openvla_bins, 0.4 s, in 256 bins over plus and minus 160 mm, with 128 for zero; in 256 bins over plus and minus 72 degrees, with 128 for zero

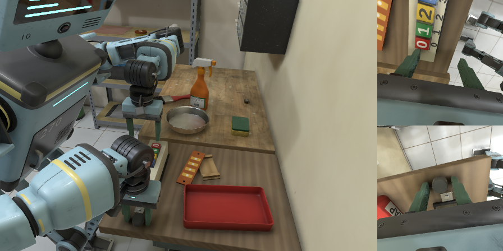R -130 237 629, -6 84 54, -99 -12 8, 44. L -140 31 787, -4 84 55, -99 -11 9, 75. Base. Camera 563, 4 -84 -55

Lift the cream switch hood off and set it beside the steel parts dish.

128 121 124 128 128 128 103 130 131 121 128 128 128 174 128 128 128
